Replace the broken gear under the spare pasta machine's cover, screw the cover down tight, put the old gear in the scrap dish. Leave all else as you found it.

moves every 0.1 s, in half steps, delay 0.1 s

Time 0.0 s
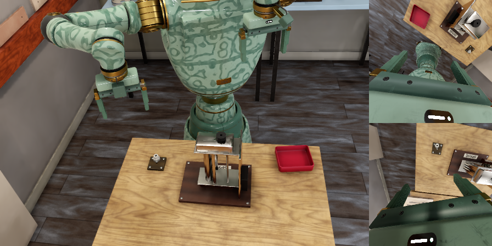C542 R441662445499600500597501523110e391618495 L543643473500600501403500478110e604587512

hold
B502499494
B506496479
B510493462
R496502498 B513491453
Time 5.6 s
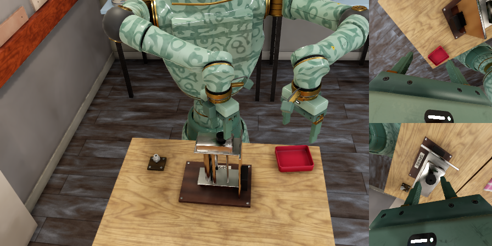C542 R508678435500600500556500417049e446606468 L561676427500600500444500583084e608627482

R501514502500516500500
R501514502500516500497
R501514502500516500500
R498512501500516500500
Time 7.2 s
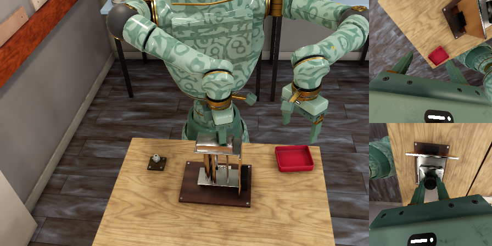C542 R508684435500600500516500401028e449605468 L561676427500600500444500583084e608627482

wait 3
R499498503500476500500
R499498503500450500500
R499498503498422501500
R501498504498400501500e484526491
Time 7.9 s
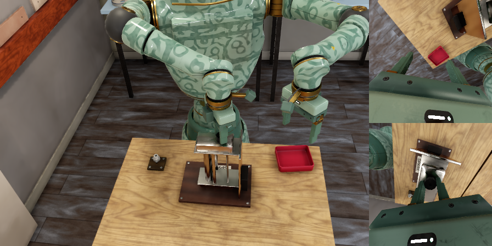C542 R508684434500600500540500408028e448606467 L561676427500600500444500583084e608627482

R501498504497392499500
R499498506497388499500
R499498506499388498500
R499498506499386498500
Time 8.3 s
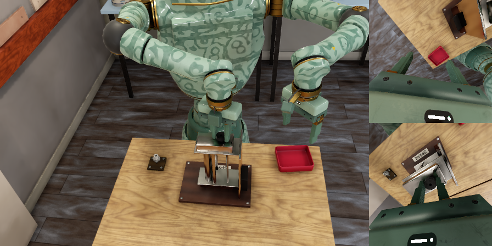C542 R508684434499600501594501465028e445613465 L561676427500600500444500583084e608627482

R499498506499386498500
R499498506498388497500
R499498506498388497500
R499498506499388498500
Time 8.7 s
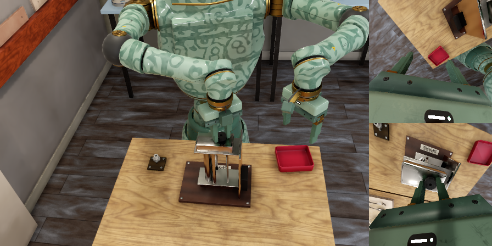C542 R508684434499600500589501546028e443621463 L562676427500600500444500583084e608627482

R497498507499388498500
R497498507501388497500
R497498507501388497500
R497498507501388497500
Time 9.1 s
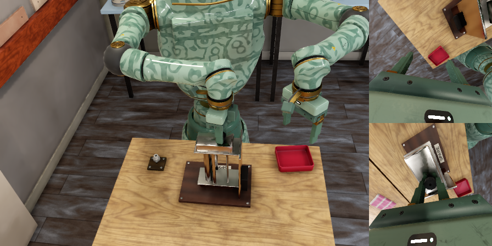C542 R508684434499600500525500597028e442629463 L562676427500600500444500583084e608627482

R497498507501388497500
R497498507501388497500
R497498507501386497500
R497498507501386497500
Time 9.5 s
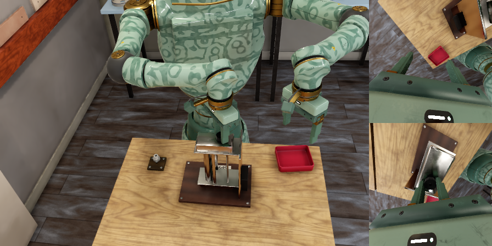C542 R508684434499600500446499584028e442636462 L562676427500600500444500583084e608627482

R497498507499388496500
R497498507499390496500
R497498507499386496500e505544504
R497498507501386494500
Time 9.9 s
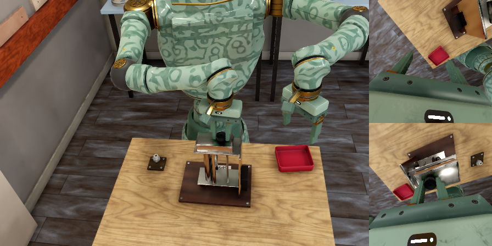C542 R508684434498600500401498516028e443642463 L562676427500600500444500583084e608627482

R497498507502388496500
R497498507502390496500
R498498508502388496500e505526504
R498498508502390496500e499512503
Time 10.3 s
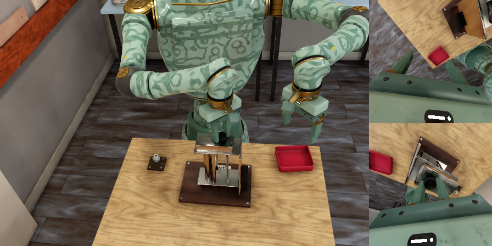C542 R508684434498600499422498438028e445650464 L561676427500600500444500583084e608627482

R498498508502410496500
R498498508503436498500e498504501
R498498508503464498500
hold
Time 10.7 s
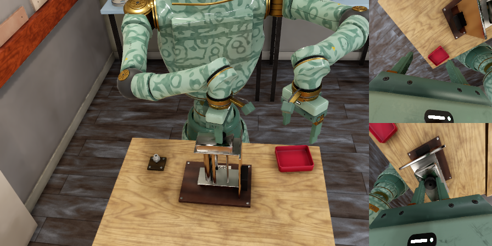C542 R508684434499600498469498405028e446652464 L561676427500600500444500583084e608627482

hold
R499498503500500500500
hold
hold
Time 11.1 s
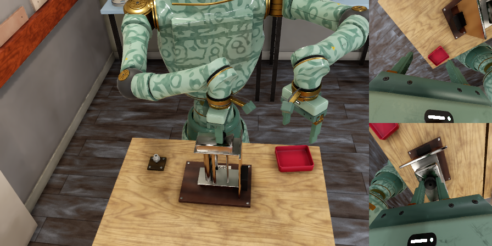C542 R508684434499600498471498404028e446652464 L561676427500600500444500583084e608627482

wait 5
R499498503500500500511
R501498504502502499500
R500498507503506498500
R499498506503516498500
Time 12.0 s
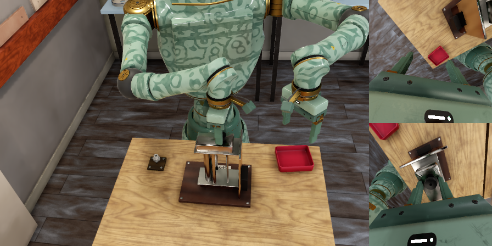C542 R508684434499600499471499404039e446652464 L561676427500600500444500583084e608627482

R498500501502532499500
R500500500501564502500
R500498500501594502500
R500498500501610502500
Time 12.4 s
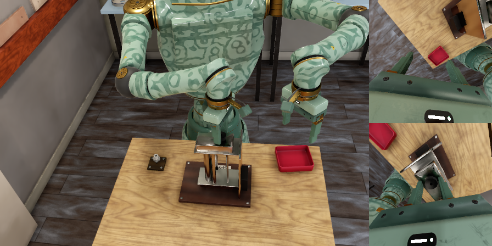C542 R508684435500600500446500416039e445649464 L561676427500600500444500583084e608627482

R498498501500612500500
R498498501500610500500
R500498500501610502500
R500498500501610502500
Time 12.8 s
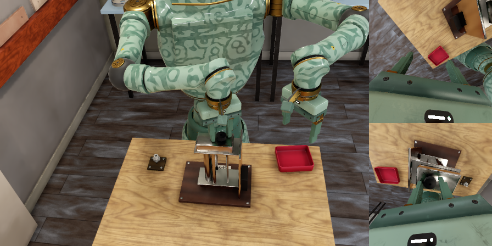C542 R508684435500600500402500483039e442641463 L561676427500600500444500583084e608627482

R500500500500610500500
R500500500500610500500
R500498500501612502500
R501498502503610501500
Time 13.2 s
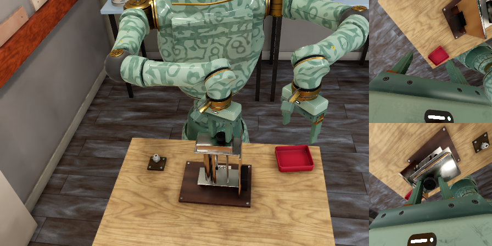C542 R508684435500600500421500561039e441634462 L561676427500600500444500583084e608627482

R498498501502610499500
R497498499500610500500
R498498501501610502500
R501498502501612502500
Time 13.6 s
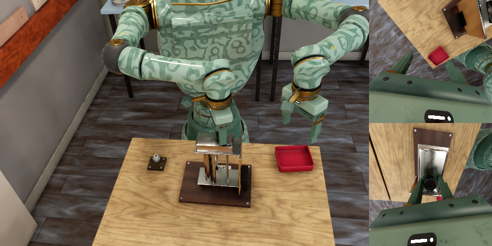C542 R508684434500600500492500600039e441626463 L561676427500600500444500583084e608627482

R500498500500610500500
R500498500502612499500
R500498500502612499500
R501500502500610500500
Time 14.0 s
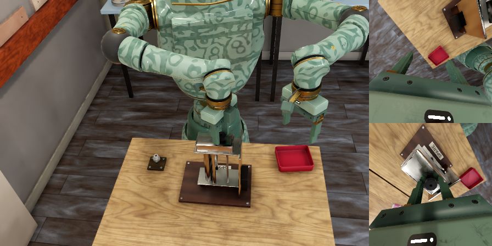C542 R508684434500600500569500572039e443619464 L561676427500600500444500583084e608627482

R499500503501610502500
R498498501502610499500
R500498500500612500500
R500498500500612500500
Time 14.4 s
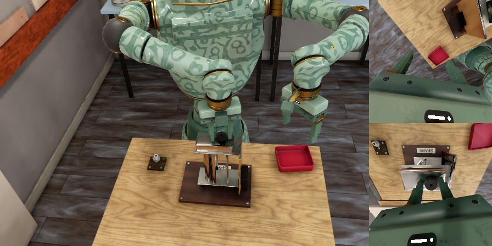C542 R508684434500600500600500498039e445612466 L561676427500600500444500583084e608627482

R500498500502610499500e509482506
R498498501502610499500
R498500501502610499500
R500498500500610500500
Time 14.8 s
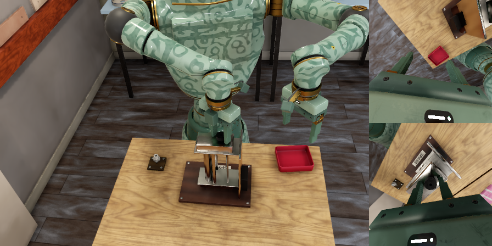C542 R508684434500600500566500425039e448606468 L561676427500600500444500583084e608627482

R501498502501606502500
R498498501500580500500e532464519
R498500501500548500480e535464522
R500498500
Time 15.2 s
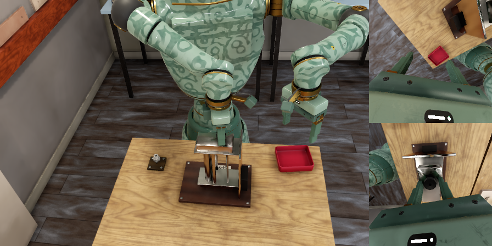C542 R508684434500600500498500400039e454599471 L561676427500600500444500583084e608627482

R499498498500500500500
R499498498500484500500
R499498498500466500500e482518488
R499498498500432500500
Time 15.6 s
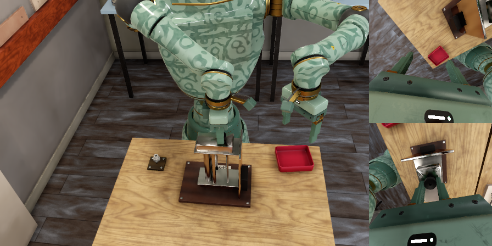C542 R508684435500600500493500400028e456597472 L561676427500600500444500583084e608627482

R500498500500404500500e462546475
R500498500497392499500
R500498500499388498500
R499498503499388498500
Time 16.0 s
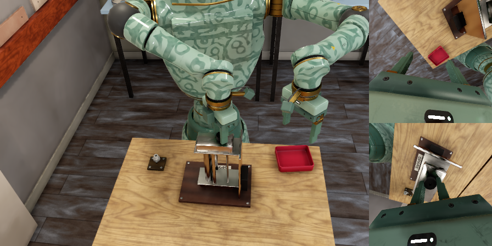C542 R508684434500600500554501416028e449605468 L561676427500600500444500583084e608627482

R499498503499388498500 L499498503
R499498503499388498500
R498498504498388497500
R498498504498390497500
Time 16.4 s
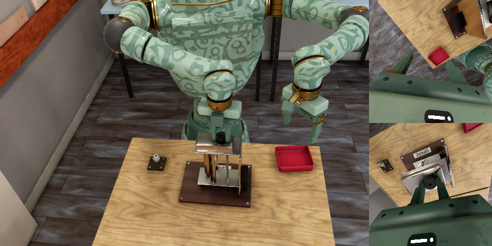C542 R508684434499600501599501484028e445613465 L562676427500600500444500583084e608627482

R498498504498388497500
R496498505498388497500
R496498505499388496500
R495498503501390497500
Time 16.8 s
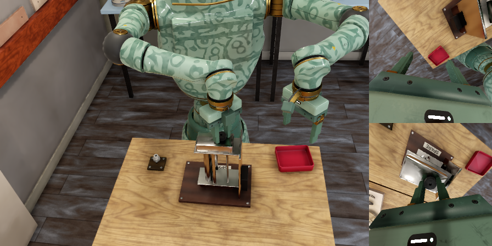C542 R508684434499600500578501563028e443621463 L562676427500600500444500583084e608627482

R493498504501388497500
R493498504501388497500
R492498503501390497500
R492498503501390497500
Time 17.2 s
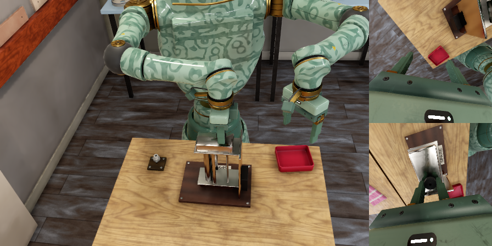C542 R509684434499600499506501600028e442629463 L562676427500600500444500583084e608627482

R494498502502388499500
R494498502500388500500
R493498500499390498500
R493498500499390498500
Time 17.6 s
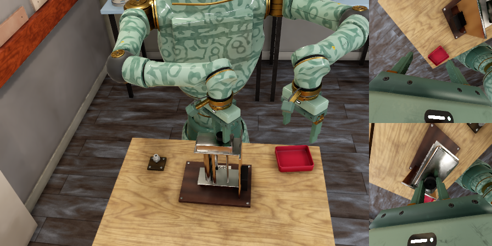C542 R508684434500600500430500572028e442636462 L561676427500600500444500583084e608627482

R493498500499388498500
R494498499499388498500
R496498501499388498500
R497498499501390497500
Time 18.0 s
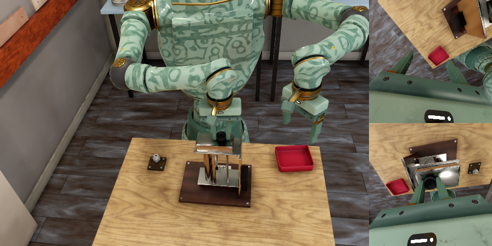C542 R508684435499600500400499497028e443643463 L562676427500600500444500583084e608627482

R497498499501390497500
R497498499501388497500
R498498501501394497500
R498498501501422497500e502514503
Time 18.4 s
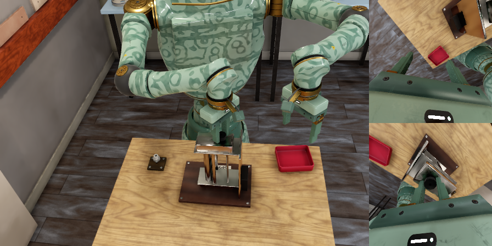C542 R508684434498600500436499424028e445649464 L561676427500600500444500583084e608627482

R499498503502454496500
R499498503502478496500
hold
hold
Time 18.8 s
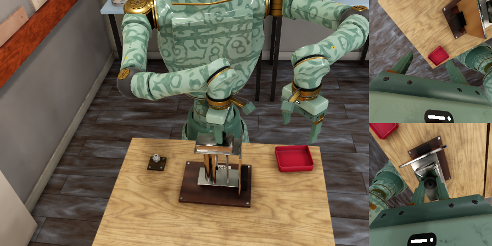C542 R508684434498600499471499404028e446651464 L561676427500600500444500583084e608627482

R499498503502502496511
R499498503502506496500
R499498503503518498500
R501498502502534499500
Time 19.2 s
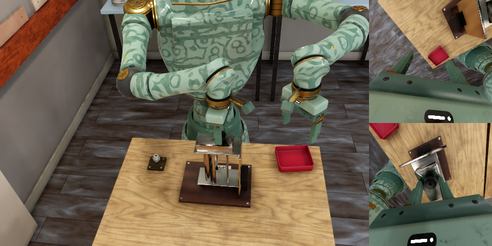C542 R508684434499600499470499405039e446651464 L561676427500600500444500583084e608627482

R501498502500566500500
R501500502500596500500
R500498500500608500500
R500498500501608502500
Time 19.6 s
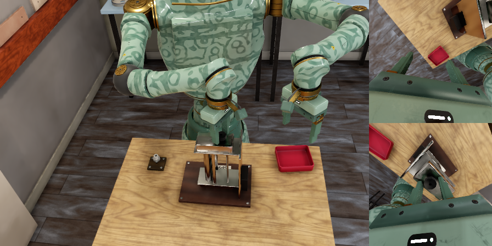C542 R508684434500600500430500429039e444647463 L561676427500600500444500583084e608627482

R500498500501612502500
R498500501500612500500
R498500501500610500500
R500498500502610499500
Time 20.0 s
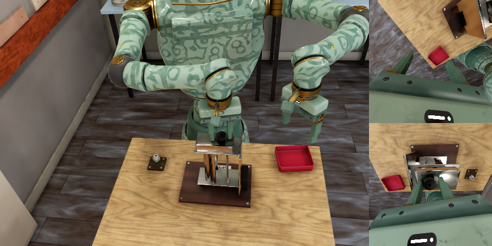C542 R508684434500600500400500504039e442639463 L561676427500600500444500583084e608627482

R501498502502610499500
R501498502501612502500
R498498501501612502500
R500498500501610502500
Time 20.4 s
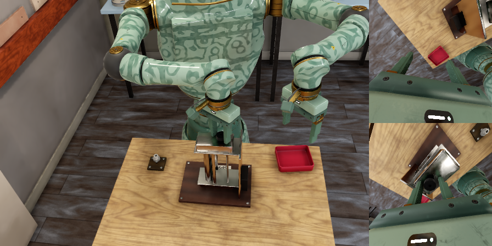C542 R508684434500600500436500577039e441632462 L561676427500600500444500583084e608627482

R500498500500610500500
R501498502500612500500
R498498501502610499500
R498498501502610499500
